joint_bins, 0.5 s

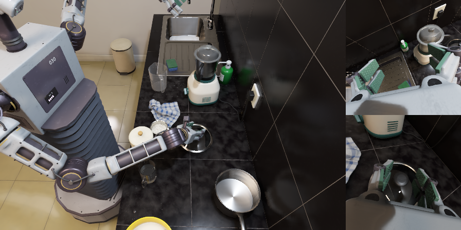R joints 43 6 -45 70 -119 53 -36, 691 145 82, 30 74 -60, 93 -38 0, 59. L joints 58 121 -41 115 -76 54 12, 480 598 460, 73 9 -68, 11 -99 -1, 112. Torso joints 385. Camera 771 -491 959, -19 61 -77, 96 29 -1

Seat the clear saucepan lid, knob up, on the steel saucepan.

128 124 127 121 127 123 125 128 128 128 128 128 128 128 128 254 128
